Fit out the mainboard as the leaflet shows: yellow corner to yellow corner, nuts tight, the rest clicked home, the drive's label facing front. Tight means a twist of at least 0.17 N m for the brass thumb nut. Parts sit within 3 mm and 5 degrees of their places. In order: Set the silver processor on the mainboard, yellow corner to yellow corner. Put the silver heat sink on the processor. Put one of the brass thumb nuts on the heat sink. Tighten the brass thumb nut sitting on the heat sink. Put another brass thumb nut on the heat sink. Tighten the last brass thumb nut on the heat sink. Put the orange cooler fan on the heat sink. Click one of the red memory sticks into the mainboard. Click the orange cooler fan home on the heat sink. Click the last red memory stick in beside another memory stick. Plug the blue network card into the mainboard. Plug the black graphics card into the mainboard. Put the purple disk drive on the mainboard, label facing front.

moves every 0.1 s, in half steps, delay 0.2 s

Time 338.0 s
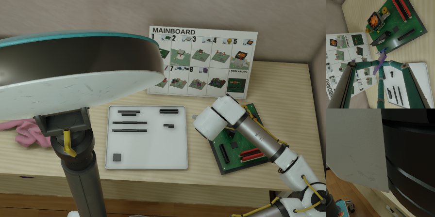C562 R552822409513586550430544443001t500490698i503504699m496504698e611770319

R562520452446544529500
R554524461447538525500
R542530468454530521500
R532532476464522515500
R520528484476514507500
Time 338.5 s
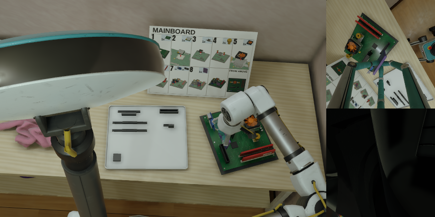C562 R567827395505599513407509465001t500490698i503504699m496504698e613771313

R510522490487508503500
hold
R499506496
hold
hold
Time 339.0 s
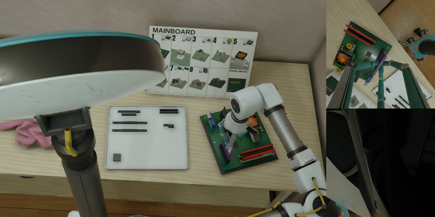C562 R571832391500600499404500472001t500490698i503504699m496504698e613773315

hold
R496498499502500500500
R497498495506500501500
R498500491510498500500
R498502489514498501500
R498504489516496502500
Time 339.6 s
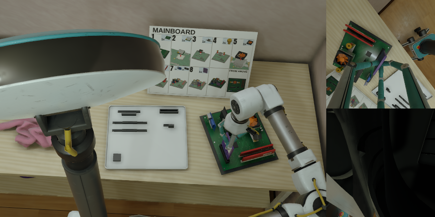C562 R571833391500600500404500472001t500490698i503504699m496504698e613773314

R500506492
R499506496
R498506498
R498506498502500500500
R499506496
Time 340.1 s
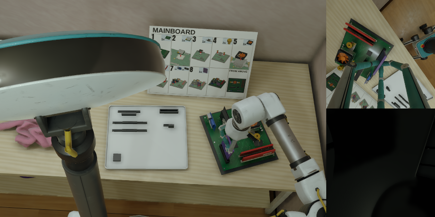C562 R571834390499600508405502470001t500490698i503504699m496504698e615774308

R500504492
R498502489
R498500489
R497500495496500499500
R495500503490500498500
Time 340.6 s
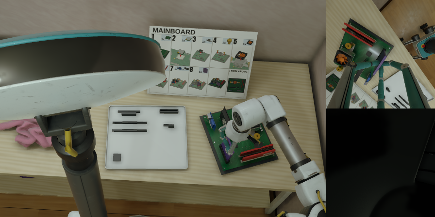C562 R571836390499600509405502470001t500490698i503504699m496504698e615774306

R494502509488500497500
R493504513487500495500
R496506509
R494506507
R497506503
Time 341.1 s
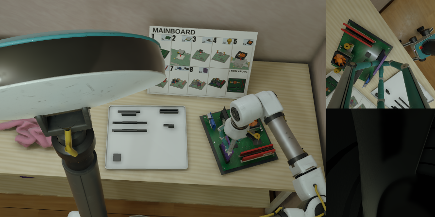C562 R571837390500600503405501470001t500490698i503504699m496504698e614774311

R498506502
R498506500
hold
R497504497
R497504497
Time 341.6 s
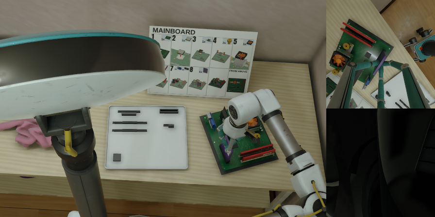C562 R571839391501600501405501470001t500490698i503504699m496504698e613775313

R498504498
R498504500
R498504500
R498504500
R498504498
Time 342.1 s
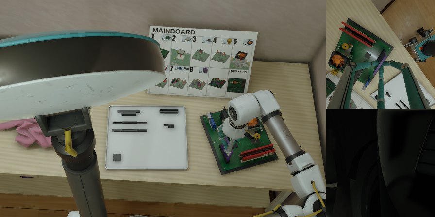C562 R571840391501600501405502470001t500490698i503504699m496504698e613775313

R498506498
R498508498
R498496498
hold
R498496498
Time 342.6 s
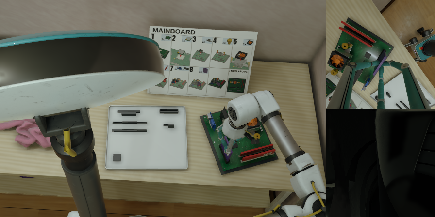C562 R571840391501600502405502470001t500490698i503504699m496504698e613775313

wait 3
Rt500513496i485490493m515490493
Rt500502499i497498499m503498499
Rt500499500i501500500m499500500
Rt500499500i501500500m499501500
Rt500499500i502500500m499500500
Rt500498500i502501500m498500500
Rt500493500i510504500m492503500
Rt500493500i512504499m490504500
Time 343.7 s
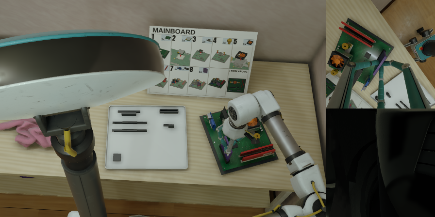C562 R571840391501600501405502470007t500488699i505506700m493506699e613775313

Rt500496501i509502500m492503500
Rt500501500i503500500m498501500
R497494497t500501500
R497490497t500501500i499499500m501499500
R498480498
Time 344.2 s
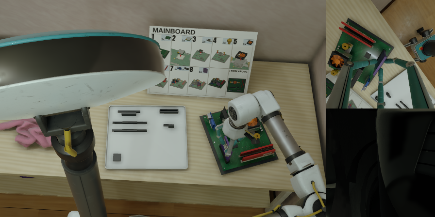C562 R571840391501600501405502470025t500481699i516510699m484510699e613775313

R500466498502500498500
R507450495505500495500
R516434493512500490500
R529422490520500486500t500495500i504502500m496502500
R544412485527500481500t500489500i509505500m491505500
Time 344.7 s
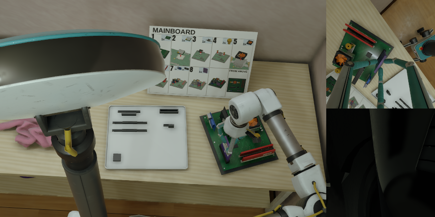C562 R572835391502600503405503470023t500482699i515509699m485509699e614774313

R558408480532500476500t500485500i513508500m487508500
R571410477535500473500t500483500i515509500m485509500
R579420476535500471500t500483500i515509500m484509500
R580434479531502470500t500483500i516509500m484509500
R576450480528502474500t500488500
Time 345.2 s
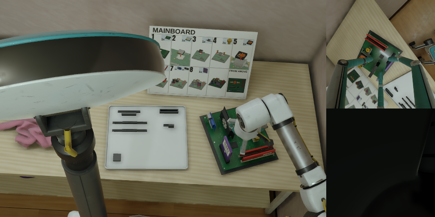C562 R583818389516596523406522473059t500463699i531518699m469518699e616771302

R561466485521500478500
R544478487516500485500
R524488493
hold
hold
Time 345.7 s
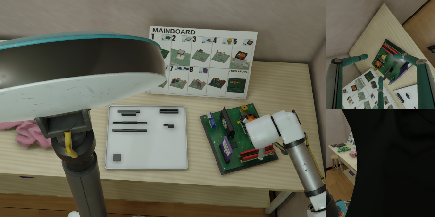C562 R598809387530587538411540478089t500449699i544526699m456525699e616772287

hold
hold
hold
hold
hold
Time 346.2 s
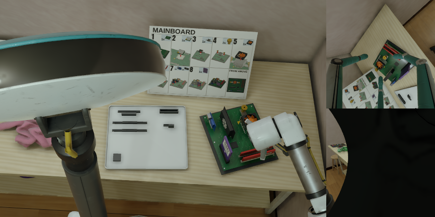C562 R599809387531587539411541479090t500449699i544526699m456525699e616772285

hold
hold
hold
hold
hold
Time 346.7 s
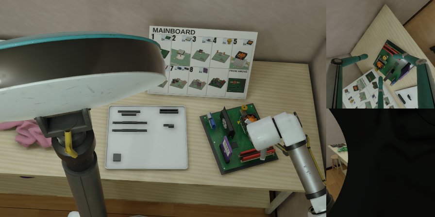C562 R599809387531587539411541479090t500449699i544526699m456525699e616772285

done
